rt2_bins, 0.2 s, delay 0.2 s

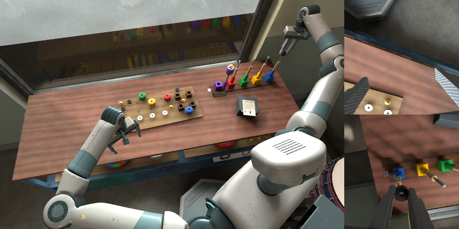R 439 -834 284, 0 2 -100, 73 68 1, 25. L 570 233 253, 0 0 -100, 0 100 0, 128. Base. Camera 143 285 1176, 39 -30 -87, -63 -77 -1

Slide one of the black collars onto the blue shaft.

0 128 128 128 128 128 128 255 128 128 128 128 128 128 0 128 128 128
